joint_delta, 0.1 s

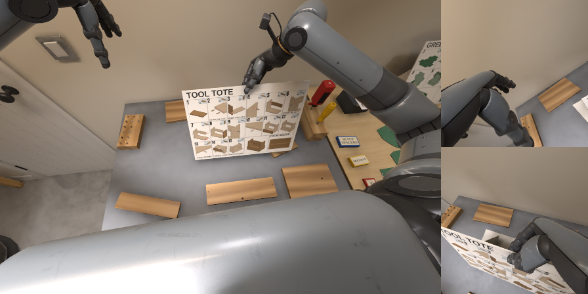R joints 32 63 -25 119 81 -82 69, 516 -161 302, -41 51 -75, 87 -4 -50, 0, tips 17 38 123, 24 52 125, 6 53 125, -13 54 120. L joints 56 72 -30 130 67 -94 62, 537 183 464, 0 0 -100, -100 0 0, 96, tips 17 13 122, 29 -106 123, 6 -107 125, -18 -107 121. Torso joints 843. Base. Head -9 62. Camera 113 -11 698, 46 -7 -89, -16 -99 0

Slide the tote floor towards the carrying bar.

R481524530471531497449500t506529486i498482491m500490495r500498499 L499501501501500500500500 B500500500
